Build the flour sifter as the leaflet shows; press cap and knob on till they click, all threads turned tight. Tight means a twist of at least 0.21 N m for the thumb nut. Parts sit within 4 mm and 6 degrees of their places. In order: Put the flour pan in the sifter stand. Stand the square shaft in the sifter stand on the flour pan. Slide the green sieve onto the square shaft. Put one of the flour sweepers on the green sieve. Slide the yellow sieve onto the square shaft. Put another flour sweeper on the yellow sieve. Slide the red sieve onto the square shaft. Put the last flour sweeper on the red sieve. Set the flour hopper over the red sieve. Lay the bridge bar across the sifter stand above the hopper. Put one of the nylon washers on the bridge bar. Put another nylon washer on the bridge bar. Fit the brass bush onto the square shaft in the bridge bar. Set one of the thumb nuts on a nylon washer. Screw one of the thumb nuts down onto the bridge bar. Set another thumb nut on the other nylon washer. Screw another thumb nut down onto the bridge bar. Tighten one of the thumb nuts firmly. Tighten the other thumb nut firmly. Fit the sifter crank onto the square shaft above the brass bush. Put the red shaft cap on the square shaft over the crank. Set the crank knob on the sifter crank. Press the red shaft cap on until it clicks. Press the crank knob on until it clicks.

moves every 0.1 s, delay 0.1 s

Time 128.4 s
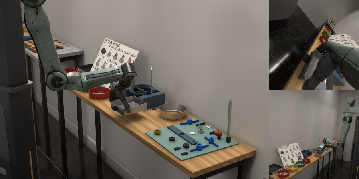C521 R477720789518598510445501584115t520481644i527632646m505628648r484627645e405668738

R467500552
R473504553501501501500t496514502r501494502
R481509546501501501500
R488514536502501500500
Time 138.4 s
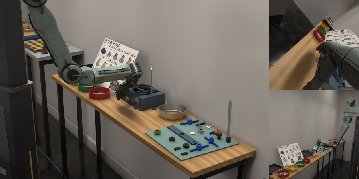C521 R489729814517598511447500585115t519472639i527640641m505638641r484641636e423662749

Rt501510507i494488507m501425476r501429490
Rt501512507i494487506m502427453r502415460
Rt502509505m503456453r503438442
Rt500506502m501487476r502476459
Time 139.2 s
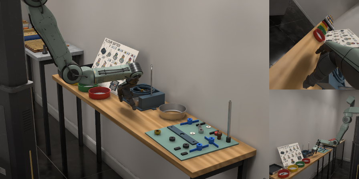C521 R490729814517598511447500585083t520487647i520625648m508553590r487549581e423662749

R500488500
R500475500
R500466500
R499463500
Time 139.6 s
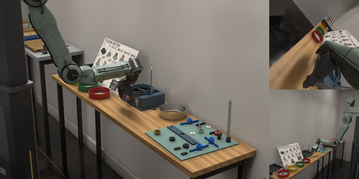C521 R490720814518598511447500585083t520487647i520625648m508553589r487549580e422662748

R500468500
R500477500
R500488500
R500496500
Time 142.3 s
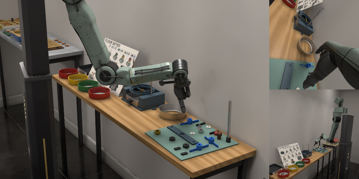C521 R563709755520598499507500600083t520487647i520625648m508553589r487549580e470662743

B520499464
B516499470
R500500501 B511499478
B507499487
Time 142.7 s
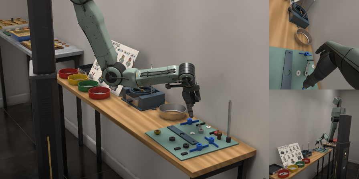C521 R570710743520598497516500599083t520487647i520625648m508553589r487549580e477662739

R499499501
hold
hold
hold
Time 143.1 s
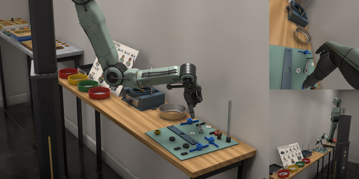C521 R571709743520598497517500599083t520487647i520625648m508553589r487549580e477662739

R500500500
hold
hold
B500500500
hold
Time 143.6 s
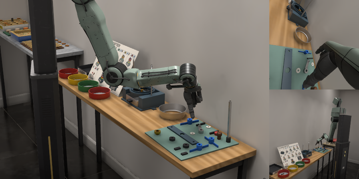C521 R571709743520598497517500599083t520487647i520625648m508553589r487549580e477662739

hold
hold
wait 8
R506489496500503501500t500506501i500493502
R512478492501507501500t500510501i500489502
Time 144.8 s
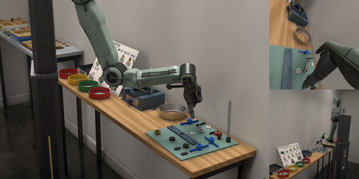C521 R571708742520598496519500598081t520488648i520624649m508553589r487549580e478662739

R517475489502511502500t500512501i500487501
R520477487502515503500t500511500i500488500
R523478485503518503500t500511500i500490500
R524479484504519503500t499511500i499490500
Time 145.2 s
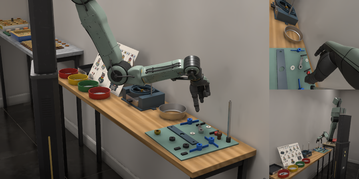C521 R580697736515599496540498592058t520503649i520607650m508553589r487549580e484659736

R524480483504520503500t500511500i500490500
R524481483504521503500t500511500i500489500
R524482482504521502500t500511500i500489500
R523481481504520502500t500510500i500489500
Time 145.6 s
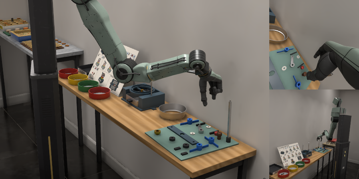C521 R590689729509600499566495575038t520517649i519594650m508553589r487549580e491655732

R521481479504519502500t500509500i501489500
R519481477503518501500t500509500i500495500
R514482475503514500500t500509500i500495500
R510483475502511500500t500499500
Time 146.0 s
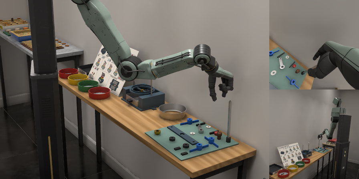C521 R598681719507600503583493555022t520528649i520585650m508553589r487549580e496651728

R514488484501507500500t500506499i501488498m500500498r500500498
R519493496t500501500i500498500m500500501r499500500
R521497504500501500500t500503500i500497500m500500501
R519499506t501511498i502491498m500500498r500500498
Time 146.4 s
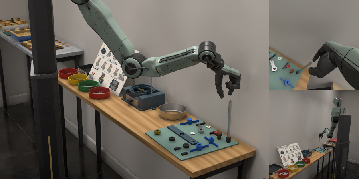C521 R606677715507600504587492549017t520531648i520580650m508552589r486549579e502646725

R511500504t500501500i500501500m500500501r501500500
Rm500500501
Rr500500502
hold
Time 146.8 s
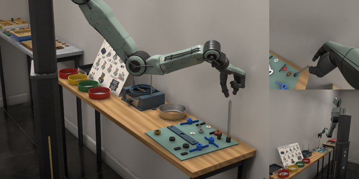C521 R609677716507600503587492549015t520532648i521580650m508553590r487549579e504645726

R500500501
hold
hold
hold
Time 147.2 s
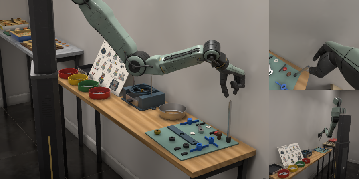C521 R609677716507600503587492549016t520532648i521580650m508553590r487549580e504645726

R500511501
R501522501500499499500
R501527501
R501526500
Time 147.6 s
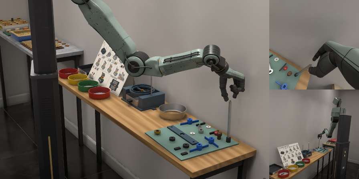C521 R609685716508600503587492549016t520532648i521580650m508553590r487549580e502646726

R500521500
R500515500
R500508500
R499503501
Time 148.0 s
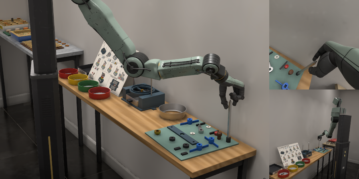C521 R609692716508600504587492549016t520532648i521580650m508553590r487549580e502647727

hold
hold
Rt500502500i500499500
Rt500505500i500496500
hold
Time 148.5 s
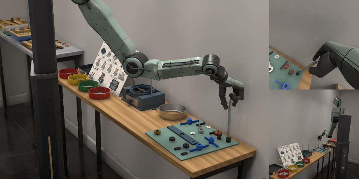C521 R609692716508600503587492549013t520534648i521579650m508553590r487549580e501647727

Rt500504500i500496500
R500500500t500503500i500496500
Rt500503500i501496500
Rt500503500i501496500
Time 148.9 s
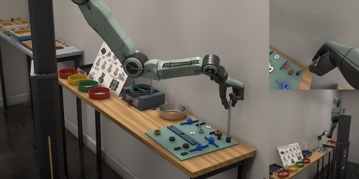C521 R609692716508600503587492549006t520538648i521574650m508553590r487549580e501647727

Rt500504500i501496500
Ri500496500
Rt500504500i500496500
Rt499504500i500496500
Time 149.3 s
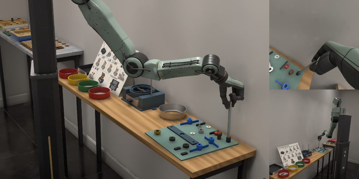C521 R609692716508600503587492549000t520542649i522570650m508553590r487549580e501647727

Rt499500500i500499500
Rt501506498i501493498m500500498r500500498
Rt502513495i502486494m500499496r500500496
Rt503518493i503482493
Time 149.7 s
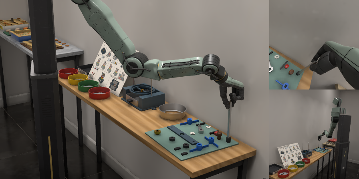C521 R609692716508600503587492549000t519543648i522567650m508552588r487549578e501647727

Rm500500496r500500496
Rt502518494m500500496r500500497
Rm500500496r500500497
Rm500500496r500500497
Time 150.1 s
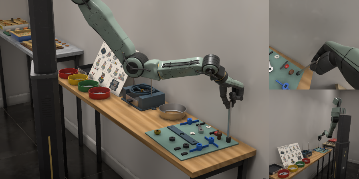C521 R609692716508600503587492549000t519544648i522567650m508552583r487549574e501647727

R500498500
R500491500m500500496r500501497
R499482500
R497477503t503517494m500500497r500501497
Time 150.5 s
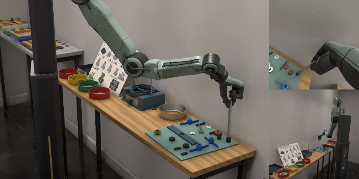C521 R609688716508600503586491549000t519544648i522567650m508552579r487550570e502647727

R494475507
R487478517m500501498r500501498
R480482528
R473483539500499501500
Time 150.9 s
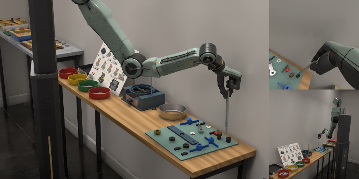C521 R604679724508600503587491549000t519544648i522567650m508553576r487551568e498650730

R468483547
R465484553
R464485556
R464486557500499501500
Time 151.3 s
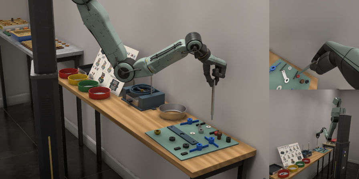C521 R589672746508600503586492550000t519544648i522567650m508553576r487551568e487658741

R465487558500499502500
R466487559
R466488559
R465490559501499501500
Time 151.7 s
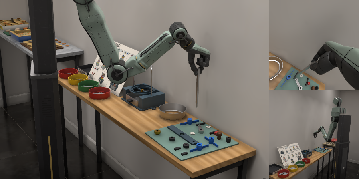C521 R574666771507600502586493550000t519544648i522567650m508553576r487551568e478663750

R465490559
R465490558500499501500
R465491558
R465492558501498501500
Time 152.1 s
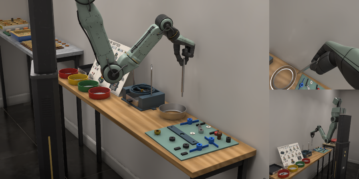C521 R559662797507600502586493551000t519544648i522567650m508553576r487551568e471665758

R463493557
R462495554
R461495552500499501500
R459497550
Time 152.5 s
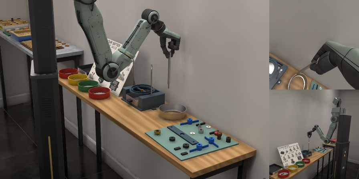C521 R540660824506600502585494552000t519544648i522567650m508553576r487551568e466665766

R457498548
R453502543501499501500
R450505539t504517494m500501500r500501500
R455510530
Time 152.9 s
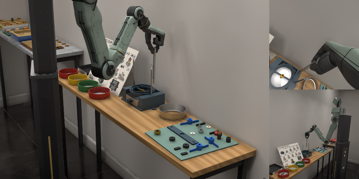C521 R522661841505600502585494553000t519544648i522567650m508554576r487551568e459665771

R463515520
R477519510
R490519503
R498513500
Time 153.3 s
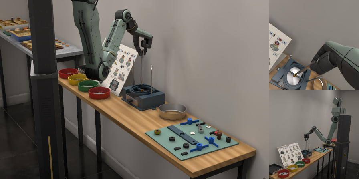C521 R511668847505600502585494553000t520544648i522567650m508554576r487552568e452667767

hold
hold
hold
hold
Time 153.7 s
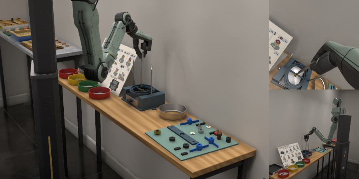C521 R511670847505600503585494553000t520544648i522567650m508554576r487552568e452667766

hold
hold
hold
hold
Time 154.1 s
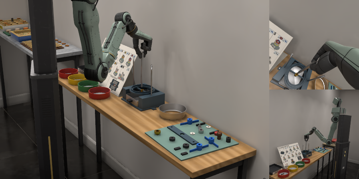C521 R511669847505600503585494553000t520544648i522567650m508554576r487552568e452667766

hold
hold
hold
hold
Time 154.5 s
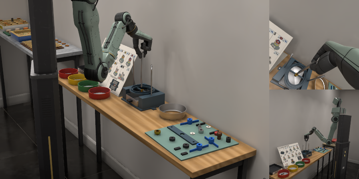C521 R511669847505600503585494553000t520544648i522567650m508554576r487552568e452667766

R500501500499502499500
R499503500499504498500
R499503500499504498500
R500502500499503499500
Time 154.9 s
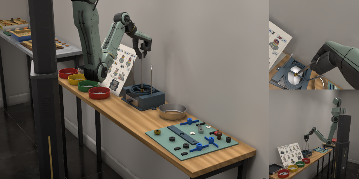C521 R511671847507600501587493550000t520544648i522567650m508554576r487552568e451667766

hold
R500500500
hold
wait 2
R500500500
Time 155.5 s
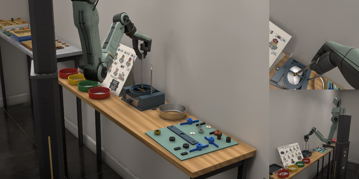C521 R511671847507600501587493549000t520544648i522567650m508554576r487552568e451667767

R500503500500501500500
R500505500
R500505500
R500504499
